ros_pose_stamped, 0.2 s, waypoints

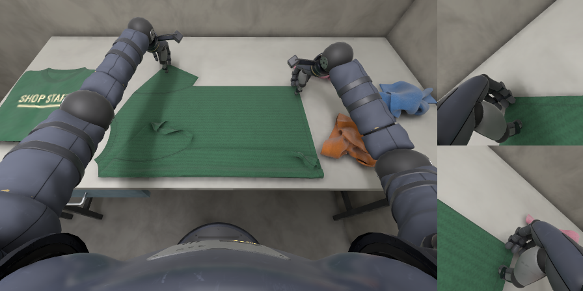R 664 -293 827, -1 1 -100, 100 -1 -1, 31, tips 15 24 124, 21 70 125, 4 70 125, -13 70 121, -28 72 110. L 786 211 829, 0 0 -100, -100 0 0, 31, tips 15 -24 124, 21 -70 125, 4 -70 125, -13 -70 122, -28 -72 109. Base. Head 0 60. Camera 116 0 1336, 50 0 -87, 0 -100 0
right_pose: {position: {x: 0.6642, y: -0.2933, z: 0.8272}, orientation: {x: -0.709, y: -0.705, z: 0.001, w: 0.005}}
right_gripper: {position: 0.0307}
right_thumb: {thumb_x: 0.0149, thumb_y: 0.0241, thumb_z: 0.1243}
right_index: {index_x: 0.0208, index_y: 0.0699, index_z: 0.1253}
right_middle: {middle_x: 0.0039, middle_y: 0.0695, middle_z: 0.1254}
right_ring: {ring_x: -0.0126, ring_y: 0.0702, ring_z: 0.1215}
right_little: {little_x: -0.0278, little_y: 0.0719, little_z: 0.1096}
left_pose: {position: {x: 0.7864, y: 0.2106, z: 0.8287}, orientation: {x: -0.708, y: 0.707, z: -0.001, w: 0.000}}
left_gripper: {position: 0.0310}
left_thumb: {thumb_x: 0.0152, thumb_y: -0.0239, thumb_z: 0.1241}
left_index: {index_x: 0.0209, index_y: -0.0699, index_z: 0.1254}
left_middle: {middle_x: 0.0038, middle_y: -0.0698, middle_z: 0.1254}
left_ring: {ring_x: -0.0126, ring_y: -0.0705, ring_z: 0.1220}
left_little: {little_x: -0.0275, little_y: -0.0722, little_z: 0.1092}
base: {forward: 0.0000, left: 0.0000, turn_left: 0.000}
head: {pan: -0.002, tilt: 1.048}

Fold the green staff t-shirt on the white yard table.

right_pose: {position: {x: 0.6644, y: -0.2928, z: 0.8254}, orientation: {x: -0.709, y: -0.705, z: 0.001, w: 0.005}}
right_gripper: {position: 0.0306}
right_thumb: {thumb_x: 0.0151, thumb_y: 0.0242, thumb_z: 0.1243}
right_index: {index_x: 0.0208, index_y: 0.0697, index_z: 0.1252}
right_middle: {middle_x: 0.0040, middle_y: 0.0696, middle_z: 0.1253}
right_ring: {ring_x: -0.0126, ring_y: 0.0708, ring_z: 0.1215}
right_little: {little_x: -0.0278, little_y: 0.0721, little_z: 0.1095}
left_pose: {position: {x: 0.7866, y: 0.2106, z: 0.8268}, orientation: {x: -0.708, y: 0.707, z: 0.000, w: 0.000}}
left_gripper: {position: 0.0308}
left_thumb: {thumb_x: 0.0153, thumb_y: -0.0239, thumb_z: 0.1241}
left_index: {index_x: 0.0209, index_y: -0.0695, index_z: 0.1252}
left_middle: {middle_x: 0.0039, middle_y: -0.0695, middle_z: 0.1256}
left_ring: {ring_x: -0.0125, ring_y: -0.0698, ring_z: 0.1219}
